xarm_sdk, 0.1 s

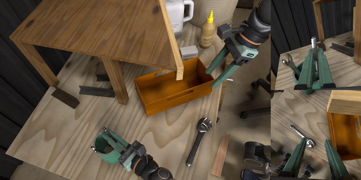R 484 -45 289, 37 23 -90, 44 -90 -5, 42. L 771 169 157, 92 -38 -6, -38 -92 -9, 9. Camera 519 357 797, 28 -49 -83, -94 -33 -12
right.set_servo_cartesian([484.4, -45.4, 289.1, -176.9, -25.7, 24.8])
right.set_gripper_position(451)
left.set_servo_cartesian([771.0, 169.2, 157.3, -122.4, -83.8, -79.9])
left.set_gripper_position(96)

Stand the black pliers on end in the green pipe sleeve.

right.set_servo_cartesian([484.0, -45.7, 289.2, -176.9, -25.7, 24.8])
left.set_servo_cartesian([770.1, 167.3, 142.2, -118.5, -83.1, -83.8])
left.set_gripper_position(3)
